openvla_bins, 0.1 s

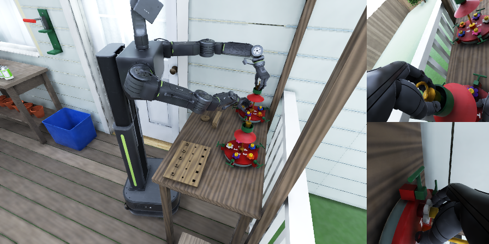R 415 -85 1270, 69 66 30, 30 -64 71, 45, tips 8 12 104, 14 71 105, 3 69 105, -10 70 102, -23 71 92. L 453 -213 1148, 1 78 62, -37 -58 73, 18, tips 14 -23 104, 21 -53 106, 6 -54 105, -9 -36 47, -18 -35 43. Base. Camera 774, 0 -78 -62

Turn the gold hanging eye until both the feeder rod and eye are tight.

128 128 128 128 128 128 144 128 128 128 128 128 128 128 128 128 128 128 128 128 128 128 127 128 128 128 126 126 12 129 130 128 128 126 128 129 127 128 128 128 128 128 128 128 128 128 128
